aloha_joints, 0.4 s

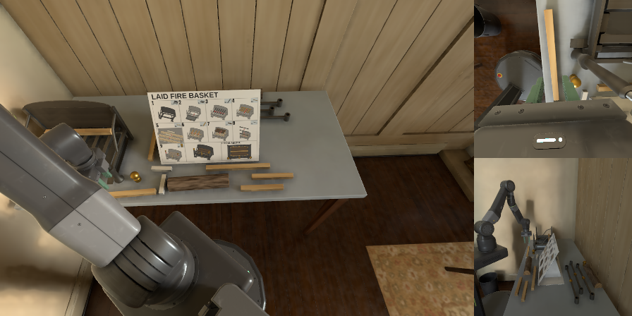R joints -2 46 107 0 27 -43, 456 -53 126, 0 0 -100, 69 -72 0, 36. Torso joints 521. Base. Camera -124 -55 809, 34 -43 -83, -78 -62 0
[-0.030, 0.808, 1.867, 0.008, 0.466, -0.743, 0.33, 0.521, 0.000, 0.000, 0.000]

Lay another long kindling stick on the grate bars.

[-0.030, 0.956, 1.847, 0.009, 0.339, -0.745, 0.33, 0.520, 0.000, 0.000, 0.000]
